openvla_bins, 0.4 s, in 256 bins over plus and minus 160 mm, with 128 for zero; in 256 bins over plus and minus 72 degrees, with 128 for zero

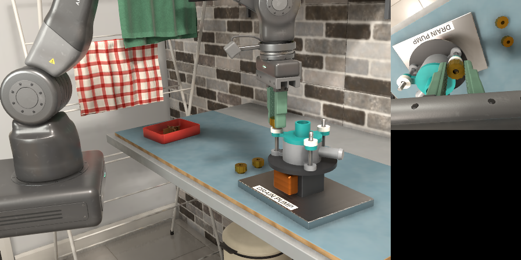R 161 -21 868, 6 95 29, -20 -28 94, 25. Camera 408, -6 -95 -29

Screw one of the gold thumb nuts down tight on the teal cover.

128 129 128 128 126 128 92
